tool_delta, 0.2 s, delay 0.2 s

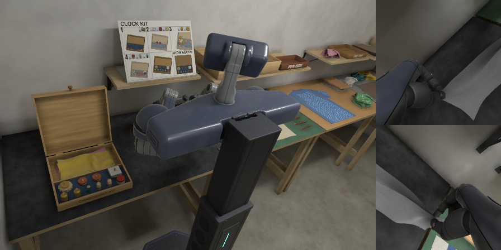R 167 873 1353, -1 100 0, -61 0 79, 0, tips 16 38 123, 17 55 124, 7 45 63, -10 43 56, -22 42 51. L -16 873 1247, 0 100 0, 39 0 -92, 0, tips 15 -44 125, 16 -58 126, 7 -45 63, -10 -42 56, -22 -42 51. Base. Camera 996, 9 59 80, 99 -15 0

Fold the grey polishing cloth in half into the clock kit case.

R514478471501501496500t501506498i501494498m500500501r500500500l500500500 L493526471500500500500t501488496i502513496m500500500r500500500l500500500
